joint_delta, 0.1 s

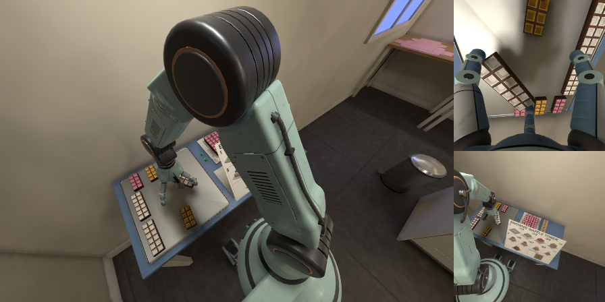R joints -21 21 117 9 37 -50, 369 184 107, -8 12 -99, 44 90 8, 142, tips 0 -83 146, 68 39 148, -71 42 146. Torso joints 279. Base. Camera 32 166 700, 48 -36 -80, -60 -80 0

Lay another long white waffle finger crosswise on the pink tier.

R570519460484539351500t500501501i500500500m503497502
